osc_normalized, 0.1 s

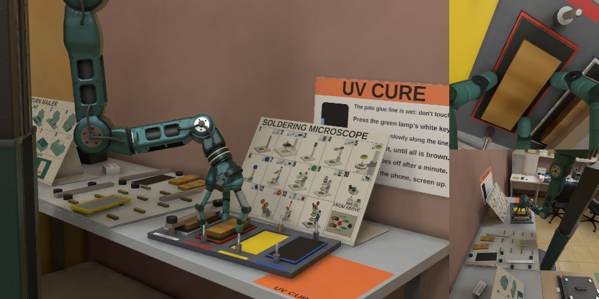R 412 -64 38, 0 0 -100, -73 68 0, 73, tips 0 -45 152, 39 22 152, -39 22 153. Base. Camera 237 -1385 467, 13 98 -18, 99 -13 2

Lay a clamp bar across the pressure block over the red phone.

[0.000, 0.000, 0.000, 0.000, 0.000, 0.000, 0.01, 0.000, 0.000, 0.000, 0.000, 0.000, 0.000, 0.000, 0.000, 0.000, 0.000, 0.000, 0.000]
